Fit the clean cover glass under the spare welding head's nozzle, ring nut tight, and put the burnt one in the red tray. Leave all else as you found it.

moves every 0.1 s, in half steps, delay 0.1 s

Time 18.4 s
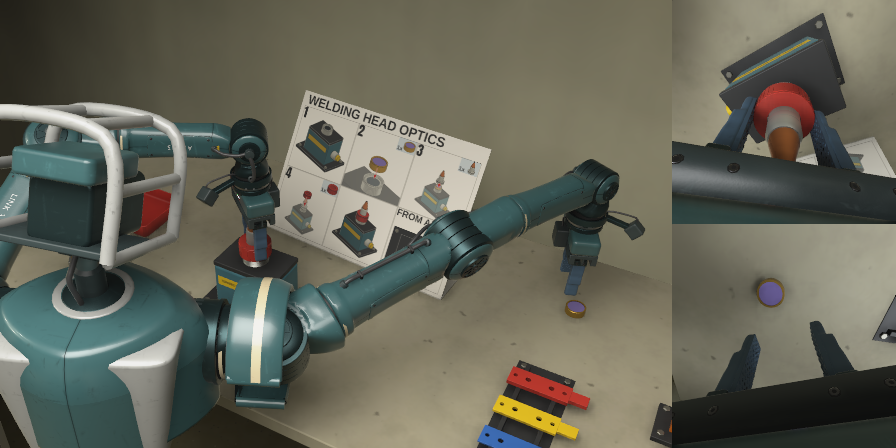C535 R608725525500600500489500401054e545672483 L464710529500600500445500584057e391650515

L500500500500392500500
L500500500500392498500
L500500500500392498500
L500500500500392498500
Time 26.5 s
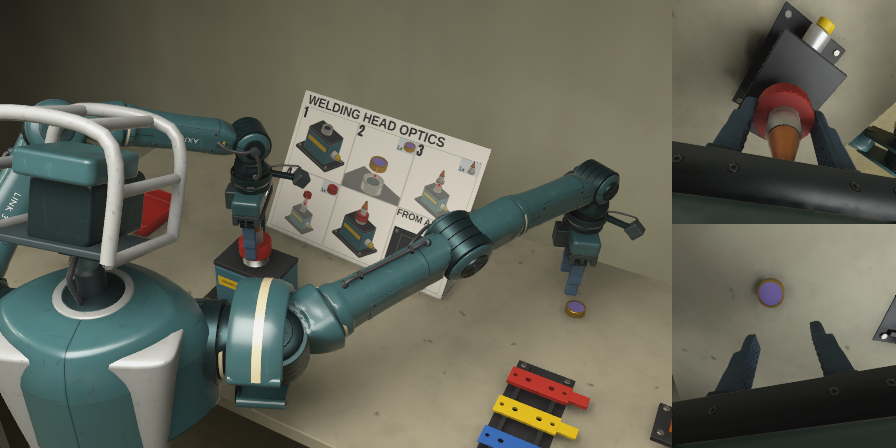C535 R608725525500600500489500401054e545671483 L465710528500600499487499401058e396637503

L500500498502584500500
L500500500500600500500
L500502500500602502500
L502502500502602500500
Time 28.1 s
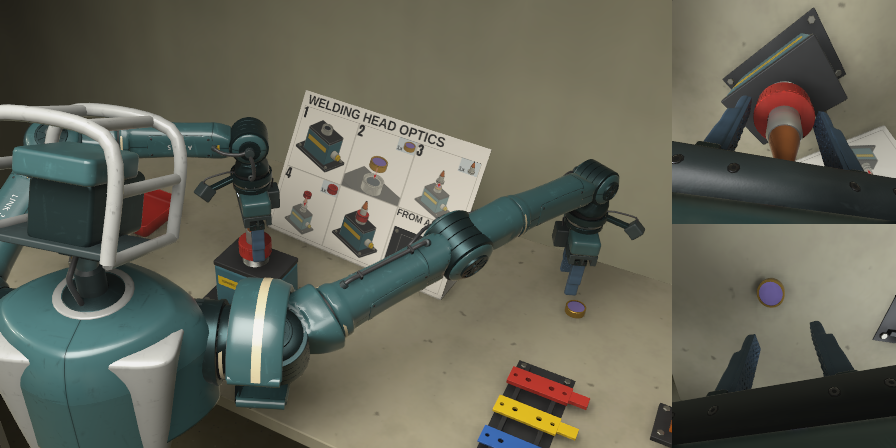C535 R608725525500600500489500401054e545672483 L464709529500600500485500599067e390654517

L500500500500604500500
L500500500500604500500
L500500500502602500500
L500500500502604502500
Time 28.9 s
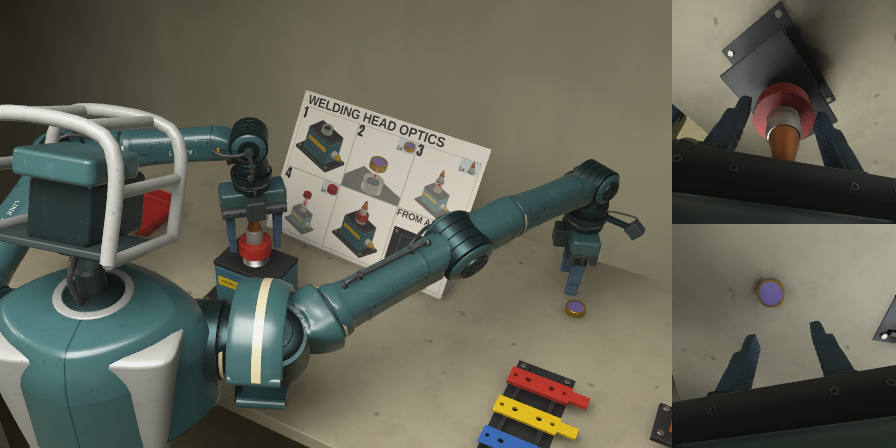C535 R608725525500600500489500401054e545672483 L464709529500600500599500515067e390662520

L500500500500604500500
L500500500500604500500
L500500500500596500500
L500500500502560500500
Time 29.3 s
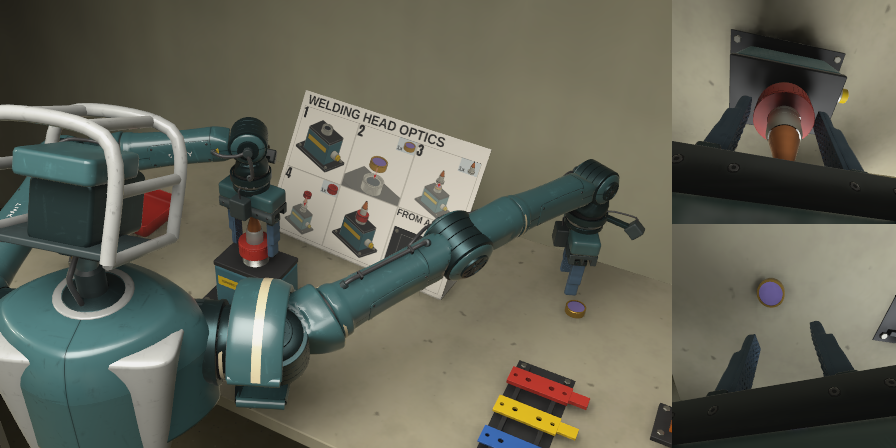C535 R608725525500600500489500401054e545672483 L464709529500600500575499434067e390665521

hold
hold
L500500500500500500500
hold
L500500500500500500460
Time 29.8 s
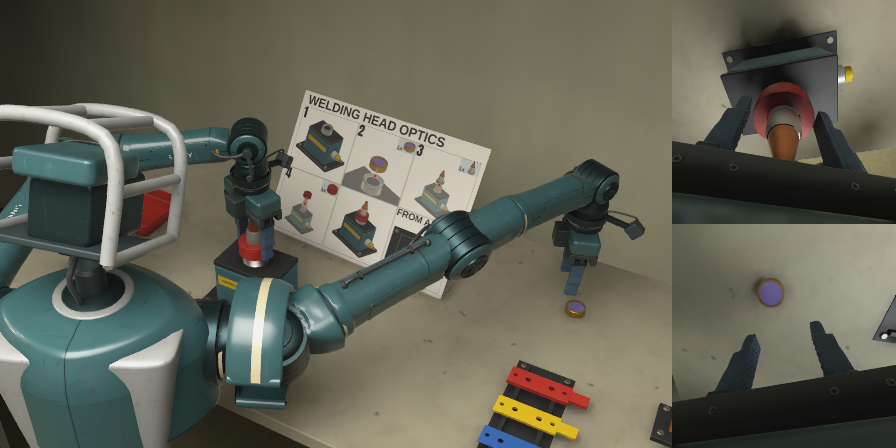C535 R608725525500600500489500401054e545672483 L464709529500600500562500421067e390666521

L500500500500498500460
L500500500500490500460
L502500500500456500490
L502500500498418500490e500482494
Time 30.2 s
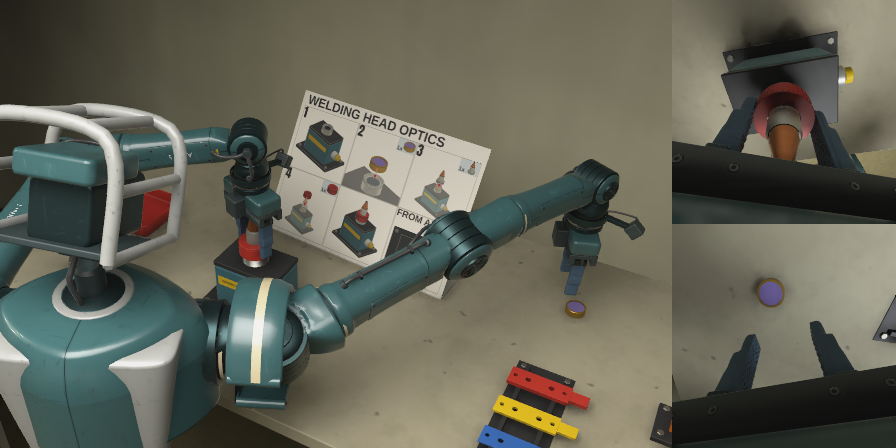C535 R608725525500600500489500401054e545672483 L464709529500600500567500426057e390665521

L502500500498400500490
L502500500500396500500
L500500500500396498500
L500500500500396498500
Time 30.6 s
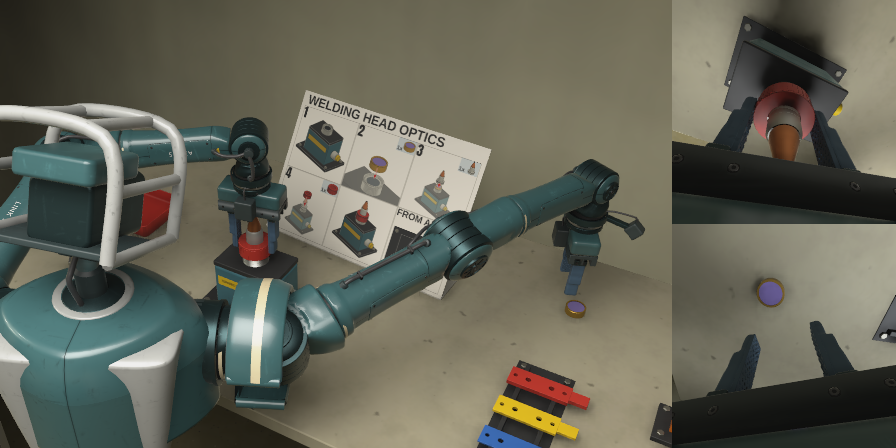C535 R608725525500600500489500401054e545672483 L464709529500600500600500491057e390661520

L500500500500396498500
L502500500500396498500
L502500500500396498500
L500500500500398498500
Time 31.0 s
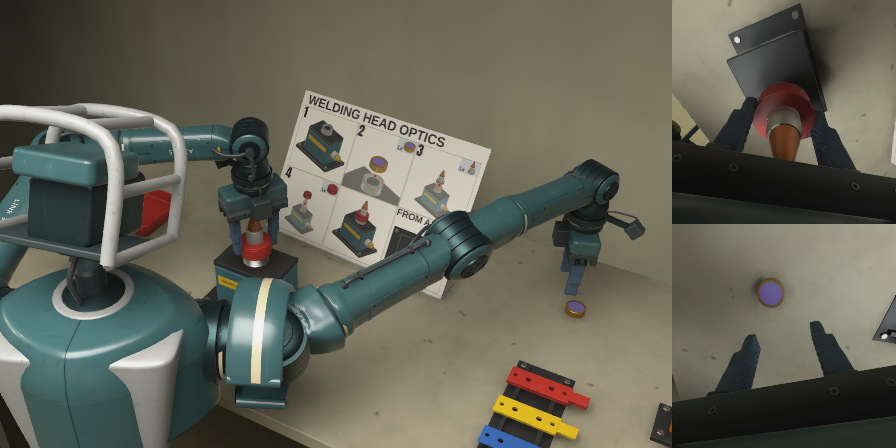C535 R608725525500600500489500401054e545672483 L464709529499600500577501564057e390659519

L500500500500398498500
L500500500500396498500
L500500500502396498500e499476490
L500500500502396498500
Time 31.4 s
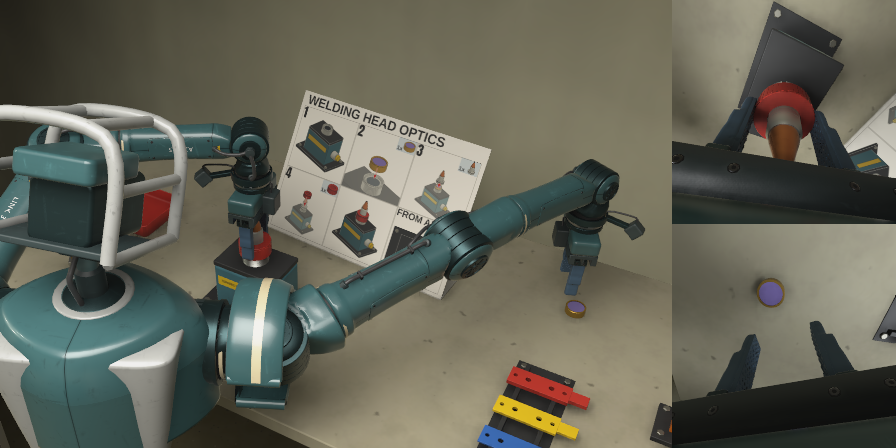C535 R608725525500600500489500401054e545672483 L464709529500600499520501598057e390657518

L500500500502396498500
L500500500500396500500
L500500500500398500500
L500500500500398500500
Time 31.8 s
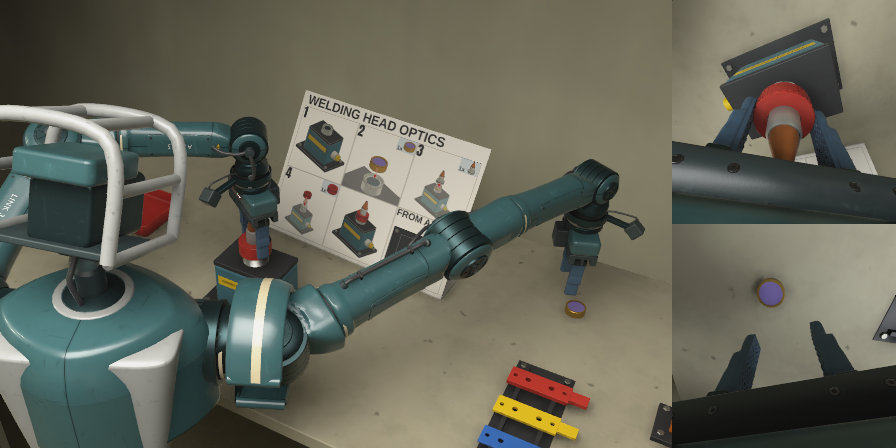C535 R608725525500600500489500401054e545672483 L464709529500600500445500583057e390652516

L500500500500396500500e505474484
L500500500500396500500
L500500500500396498500
L500500500500396498500
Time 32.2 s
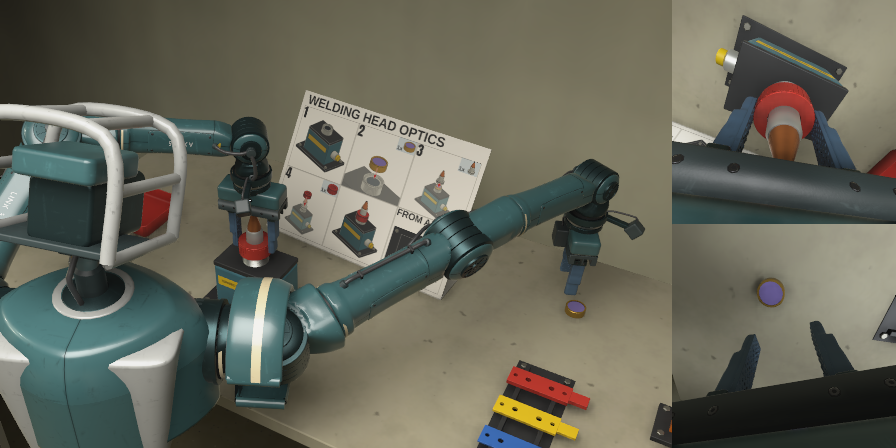C535 R608725525500600500489500401054e545671483 L464709529500600500401500511057e392646512

L502500500500396498500
L502500500500396498500
L502500500500398498500
L502500500500398498500e508474475
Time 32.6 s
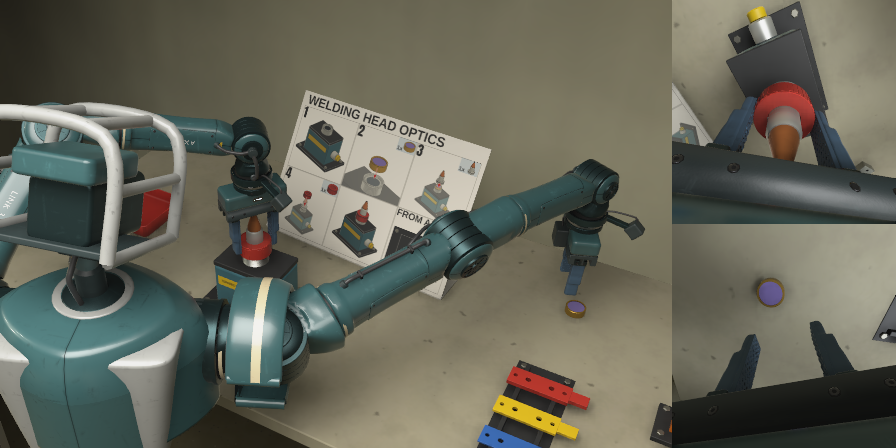C535 R608725525500600500489500401054e545671483 L464709529499600500416499445057e393643509

L502500500500396496500
L502498500502402498500
L502498500502440498500
L502498500502480498500
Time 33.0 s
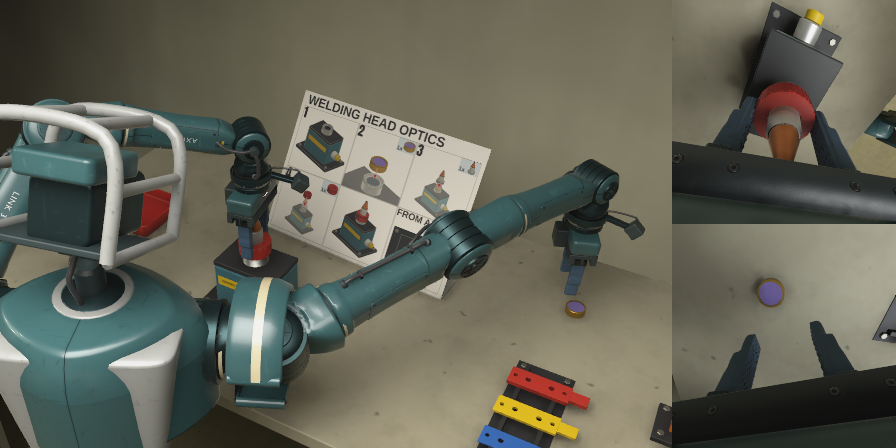C535 R608725525500600500489500401054e545671483 L464709528499600499477499403057e396638504

hold
hold
L502500500502502498510
L502500500502510498500
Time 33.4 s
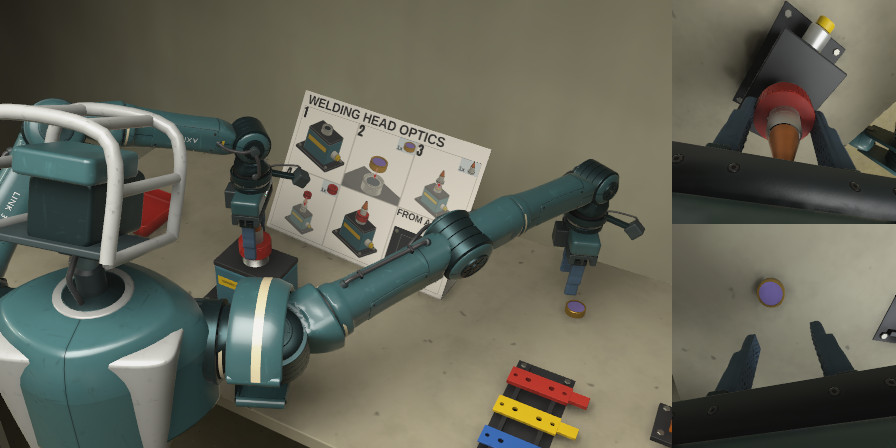C535 R608725525500600500489500401054e545671483 L464709528500600499486499401057e396637504

L500500500502546500500
L500498502500582500500
L500500502500600502500
L500500500502604502500
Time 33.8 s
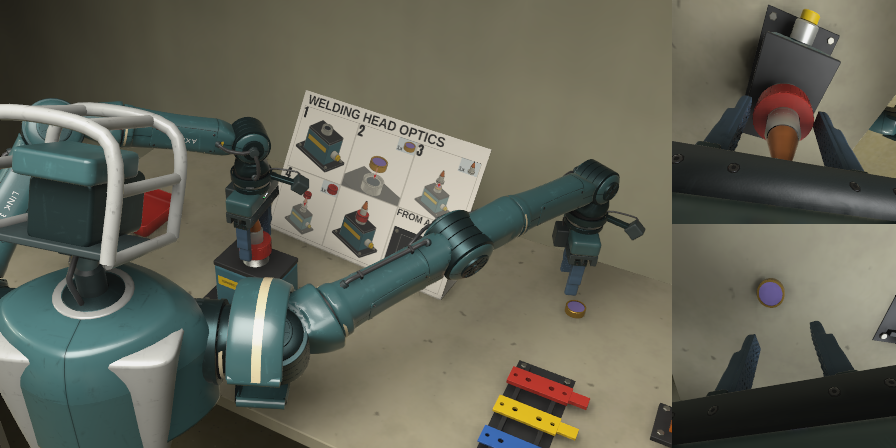C535 R608725525500600500489500401054e545671483 L465709529500600500447500415067e394641507

L500500500502604500500
L498500500500604500500
L498500500500604502500
L500500500500602500500
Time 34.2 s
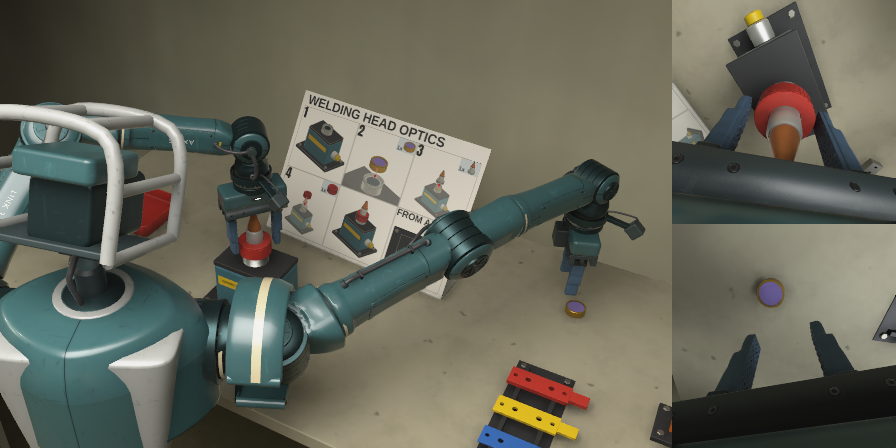C535 R608725525500600500489500401054e545671483 L464709528500600500402500478067e392645512

L502500500500604500500
L500500500502604500500
L500500500502604500500
L500500500500602502500
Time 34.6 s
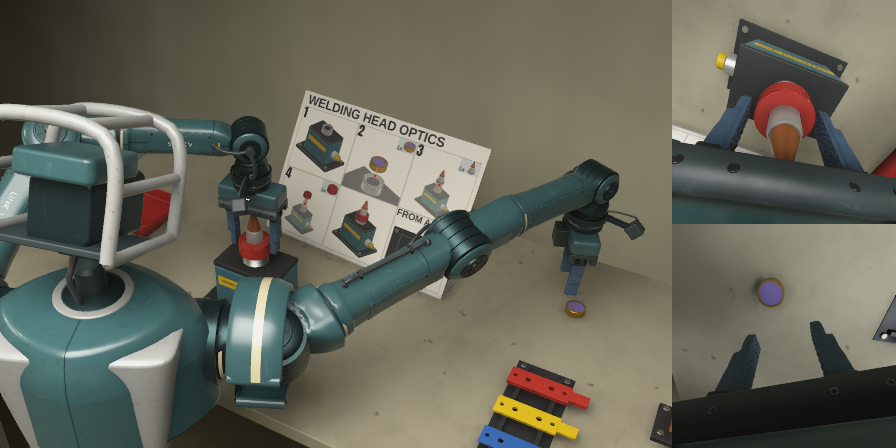C535 R608725525500600500489500401054e545671483 L465709529500600500411500545067e391649514

L500500500500602502500
L500500500500596500500
L500500500500560500500
L500502500500522500500
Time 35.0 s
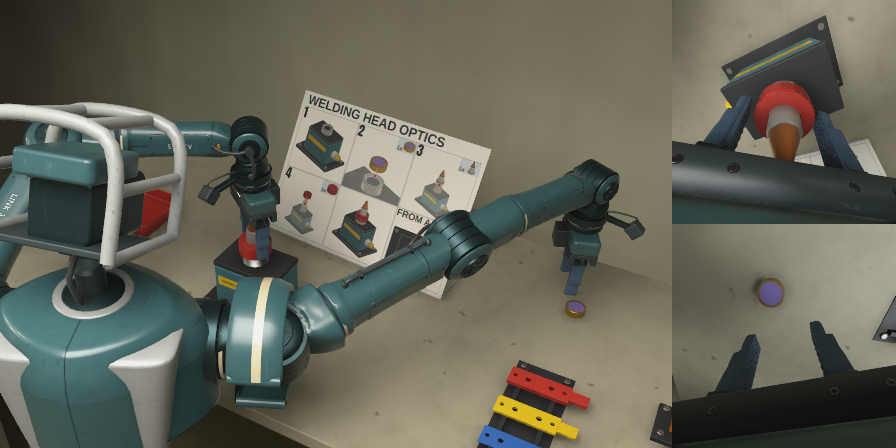C535 R608725525500600500489500401054e545671483 L464709529500600500471500596067e390654517

L500500500
hold
L500500500500498500460
L500500500500498500460
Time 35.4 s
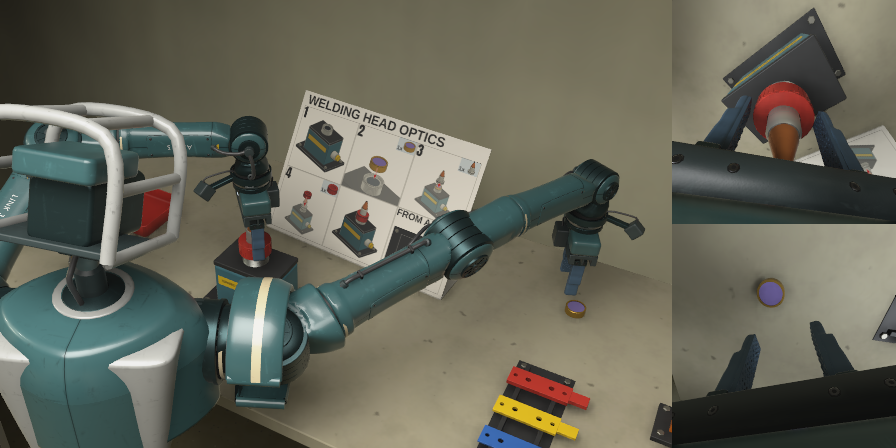C535 R608725525500600500489500401054e545671483 L464709529500600500475500597067e390654517

L500500500500492500460
L500500500500454500460e501484490
L500500500500416500490
L500500500500398500490
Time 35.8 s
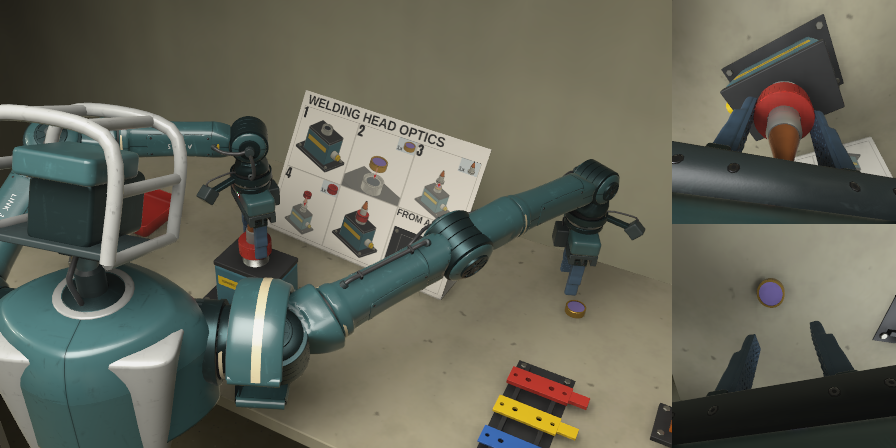C535 R608725525500600500489500401054e545672483 L464709529500600500445500584057e390652516

L500500500500394498490
L500500500500394498500
L500500500500394498500
L500500500500394498500
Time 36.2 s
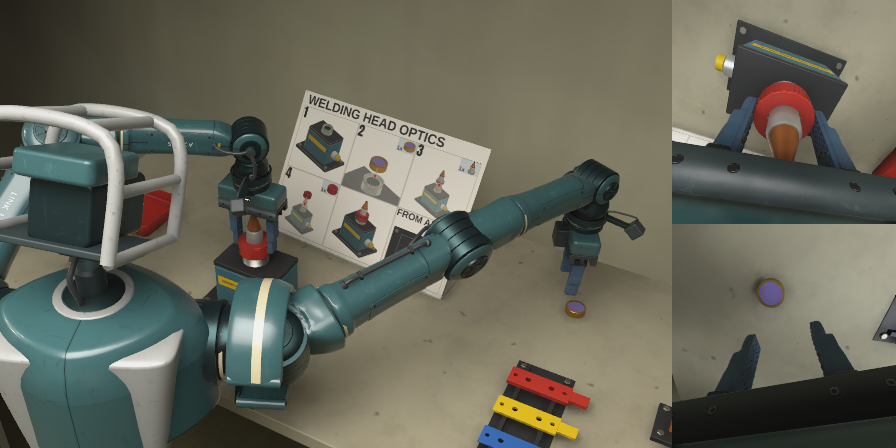C535 R608725525500600500489500401054e545672483 L464709529499600500402499519057e391647513

L500500500500394498500
L500500500500396498500e506474480
L500500500500396496500
L500500500500394496500
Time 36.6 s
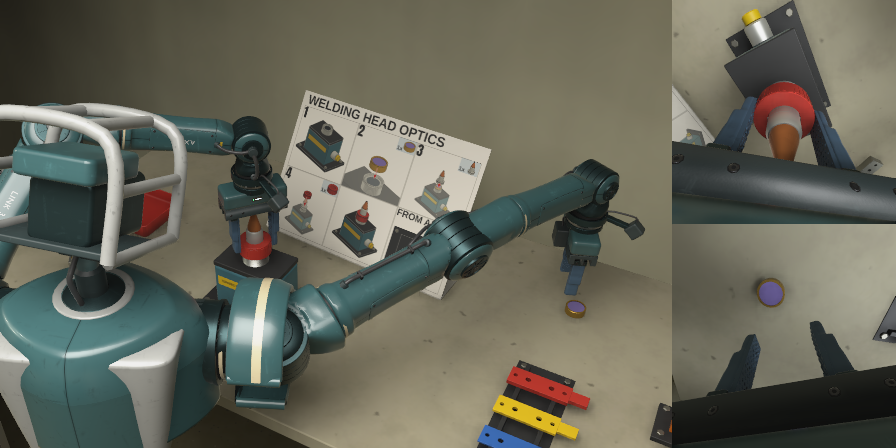C535 R608725525500600500489500401054e545672483 L464709528499600500412499452057e393644510

L500500500500394496500
L500500500502396498500
L500500500502402498500
L500500500502438498500
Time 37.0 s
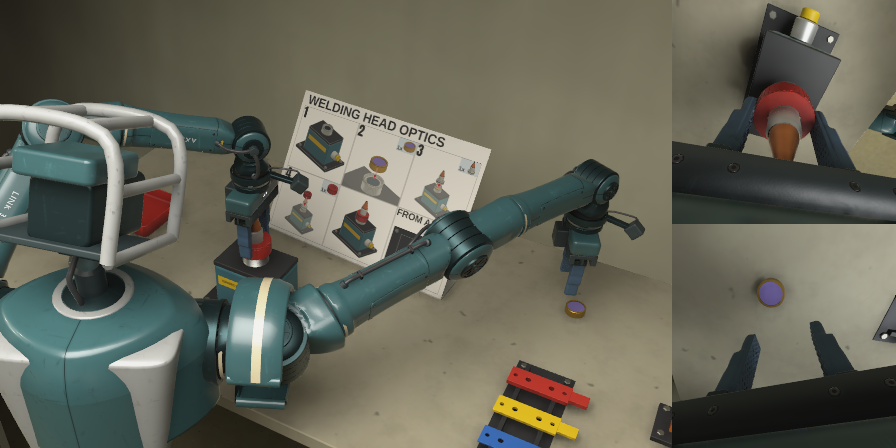C535 R608725525500600500489500401054e545671483 L464709528500600499472499404057e395639506

L500500500502478500500
hold
hold
L500500500502502500510
L500500500502510500500
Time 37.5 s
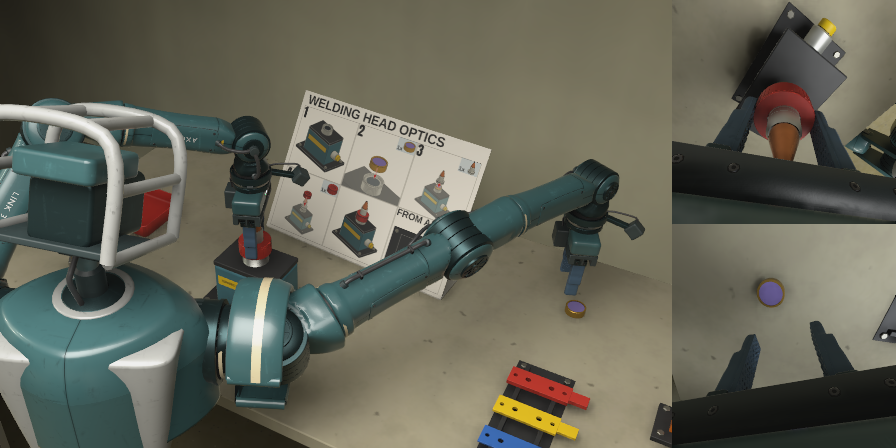C535 R608725525500600500489500401054e545671483 L464709528500600499490499400057e395638504

L500500500502548500500
L500500502502588500500
L500500502500606500500
L500500500500608502500
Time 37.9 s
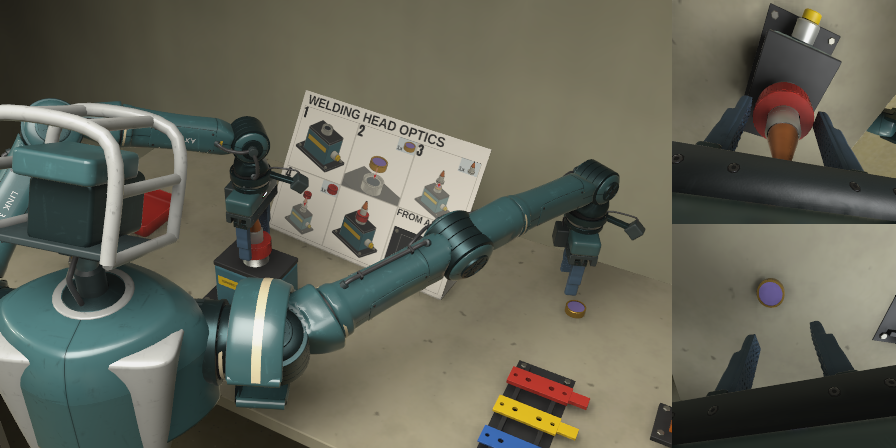C535 R608725525500600500489500401054e545671483 L464709528500600500456500410067e394639506

L500500500502610502500
L500500500502610500500
L500502500500610500500e493518515
L500502500500610502500
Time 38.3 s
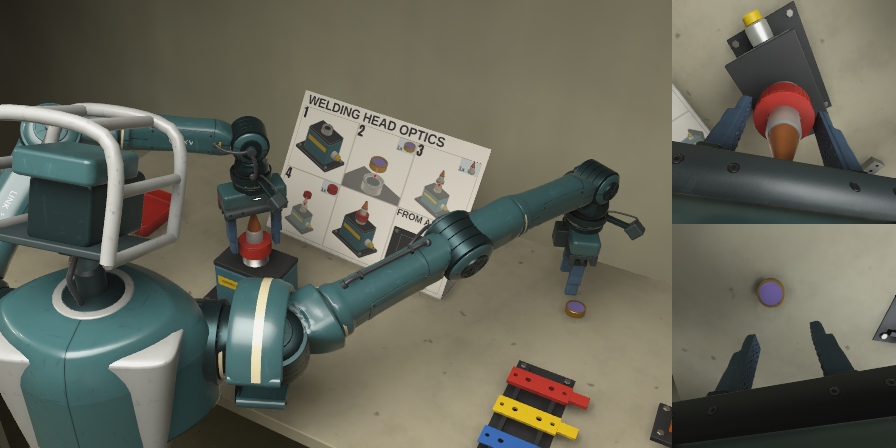C535 R608725525500600500489500401054e545671483 L464709528500600500402500481067e392646512

L502500502502610500500
L500500500500610500500
L498500500500610502500
L500500500502610500500
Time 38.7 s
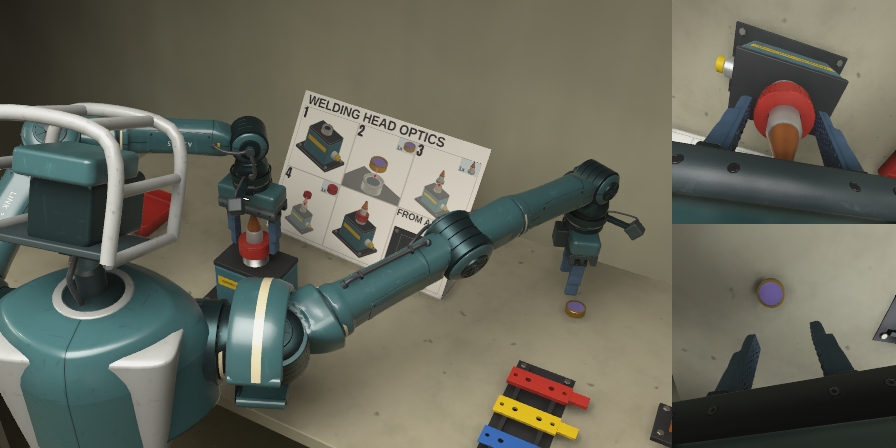C535 R608725525500600500489500401054e545671483 L464709529500600500414500551067e391649515

L500500500500610500500
L500500500500602502500
L500500502500562500500
L500500500500522500500
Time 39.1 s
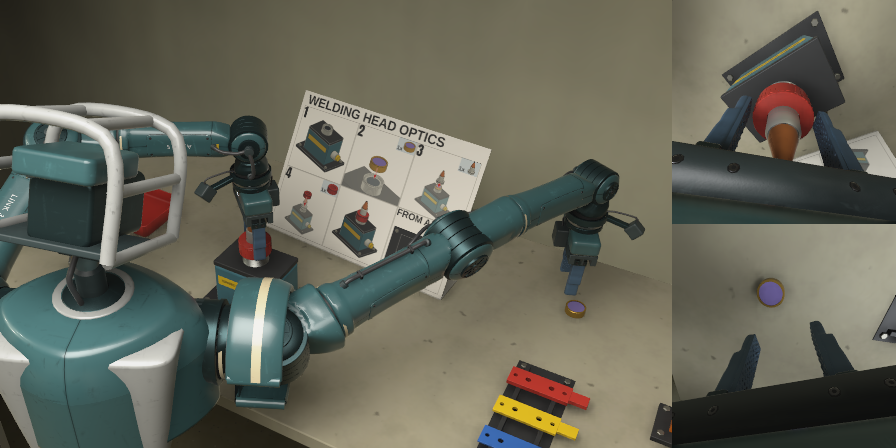C535 R608725525500600500489500401054e545671483 L464709529500600500483500599067e390655517

hold
hold
L500500500500498500460
L500500500500492500460
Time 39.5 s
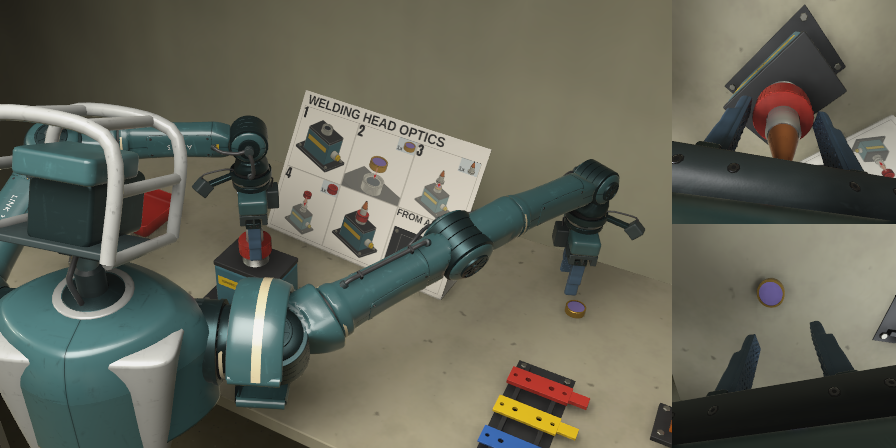C535 R608725525500600500489500401054e545671483 L464709529500600500487500599067e390655517

L500500500500458500460
L500500500500424500460
L500498500500408498490
L500498500500404498490e503474486
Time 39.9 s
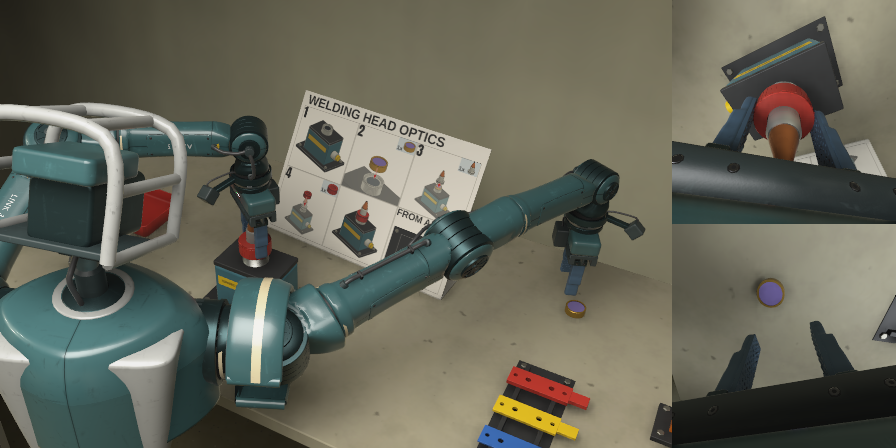C535 R608725525500600500489500401054e545671483 L464709529500600500443500582057e390652516

L500496500500404500490
L502496500500404500500
L500496500500404500500
L500496500500406500500
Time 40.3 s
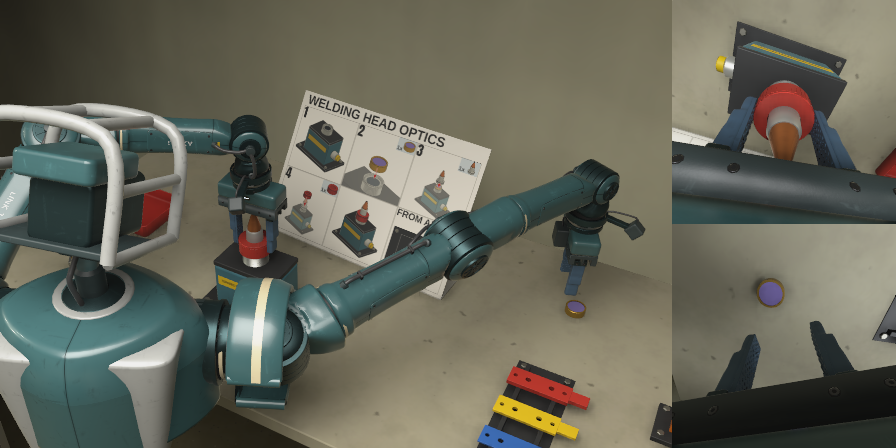C535 R608725525500600500489500401054e545672483 L464708529500600500405500532057e391648514

L500498500500406498500
L500500500500412498500
L500500500498446500500
L500500498498480500500
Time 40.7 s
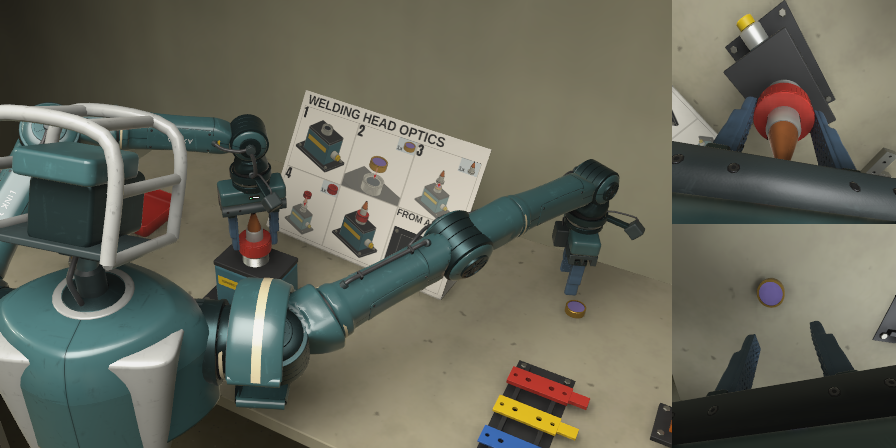C535 R608725525500600500489500401054e545672483 L464708528500600500406500466057e392644511

L500500500
hold
L500500500500502500510
L500500500500502500505
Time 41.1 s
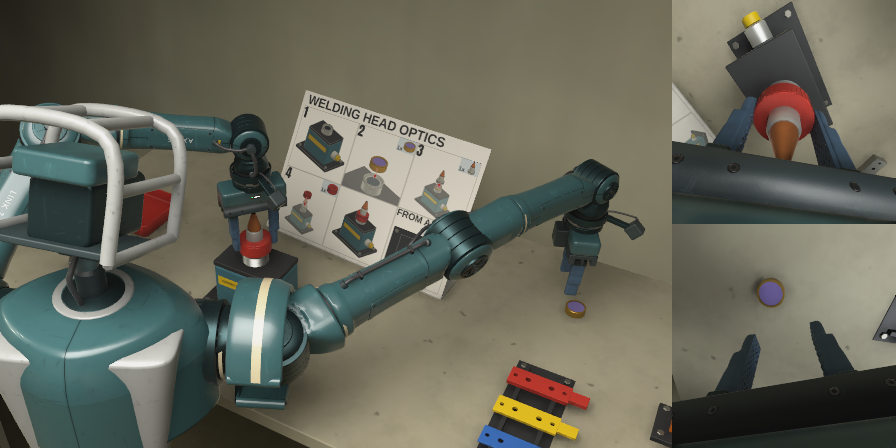C535 R608725525500600500489500401054e545672483 L464708528500600500407500464057e392644511

hold
L500498500
hold
L500492500
L500486500
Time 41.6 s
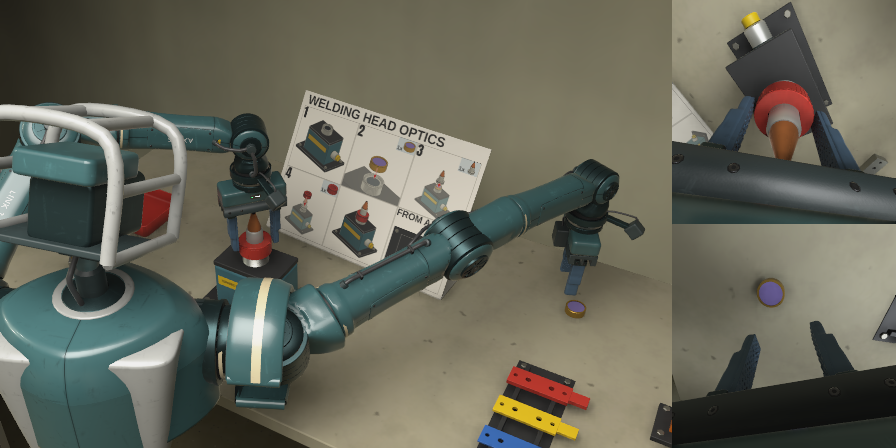C535 R608725525500600500489500401054e545671483 L464708528500600500406500465062e392644511

L500480500
L500480498
L500486498
hold
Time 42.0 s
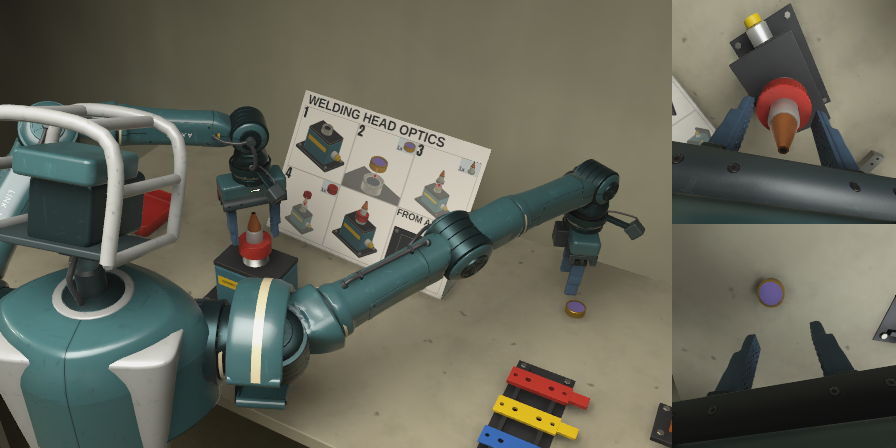C535 R608725525500600500489500401054e545672483 L464704528500600500406500465062e392643510

hold
hold
L500502500500500500460
L500502500500500500460
L500500500500500500460
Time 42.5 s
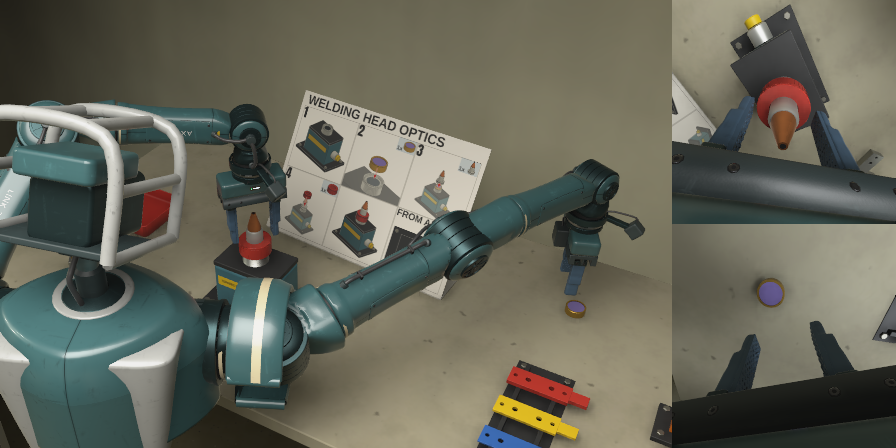C535 R608725525500600500489500401054e545672483 L464704528500600500406500465058e392643510

L500500500500500500460
L500500500500500500460
hold
hold
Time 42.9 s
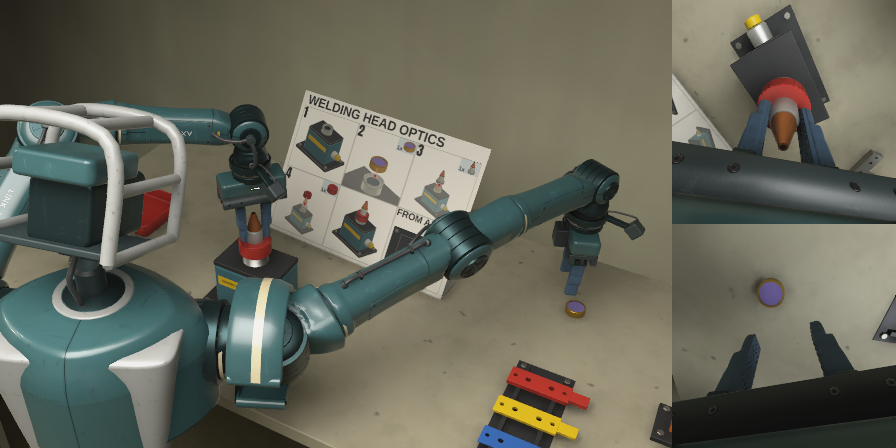C535 R608725525500600500489500401054e545672483 L464704528500600500406500465029e392643510

hold
R502500500500494498500 L500494502
R508500503502484494500 L500484502
R518500505505470488500 L500482500
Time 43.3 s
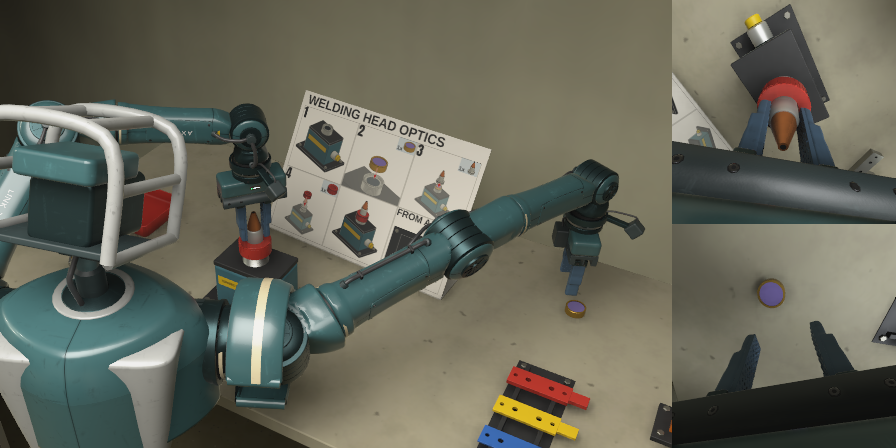C535 R609725526502600501495501400054e545670482 L464702528500600500406500465029e392642509

R526500506508452481500 L500488500
R529500508508442477500
R529500508506438474500
R528502506502446476500 L500498500
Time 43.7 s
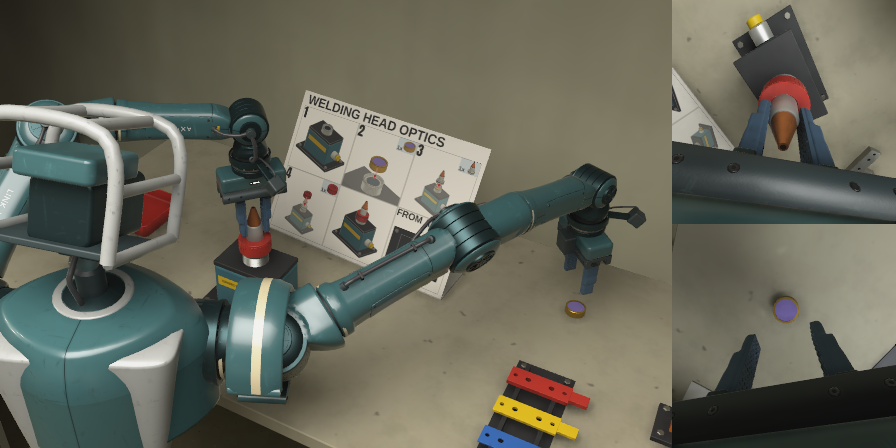C535 R614726527516598509535503406054e547663477 L464701528500600500406500465029e392642509

R518502505501462482500 L500496500
R508502503501480490500 L500492500
R502500502500492496500 L500484500
R502500500 L500474500
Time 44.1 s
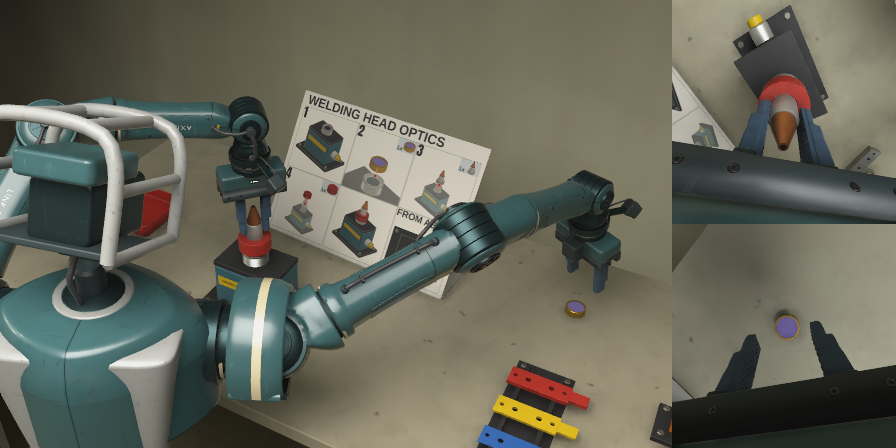C535 R617726528522597513553500415054e547661474 L464699528500600500406500465029e392641509

L500466500
L490462505500496500500
L473458514500490500500
L450466528500484500500
